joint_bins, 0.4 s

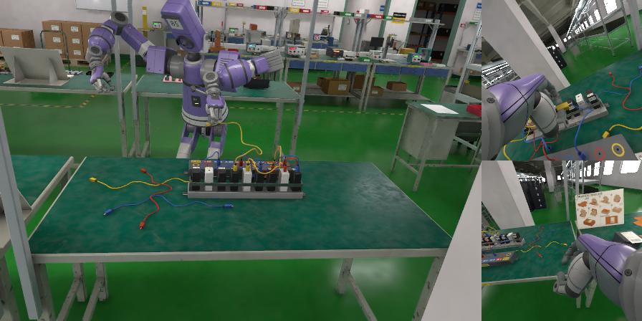R joints 39 130 -31 122 2 29 153, 406 -291 267, -4 63 -77, 100 3 -3, 9, tips 17 30 107, 18 64 108, 6 44 74, -10 40 66. L joints -27 128 51 125 43 -78 110, 554 246 223, 33 10 -94, -83 -45 -34, 2, tips 18 -34 106, 19 -57 108, 7 -45 63, -10 -43 56. Torso joints 414. Base. Camera 1883 639 692, -90 -18 -40, -22 97 7

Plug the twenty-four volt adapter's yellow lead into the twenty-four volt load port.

129 128 127 128 128 128 128 24 128 128 128 128 128 128 128 128 128 128 128 128 130 127 127 131 124 129 123 2 128 128 128 128 128 128 128 128 128 128 128 128 128 128 128 128
